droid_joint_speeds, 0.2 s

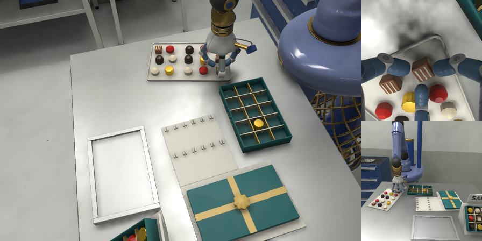R joints -3 26 4 127 -4 27 -13, 419 43 919, 0 0 -100, 91 41 0, 30, tips 0 -23 133, 20 11 132, -20 11 132. Torso joints 595. Camera 581 743 1657, -2 -58 -82, -99 12 -6

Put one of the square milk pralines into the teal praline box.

[0.00, 0.00, 0.00, 0.00, 0.00, 0.00, 0.00, 0.80, 0.000, 0.009, 0.000, 0.000, 0.000, 0.000, 0.005, -0.003, 0.000, 0.000]
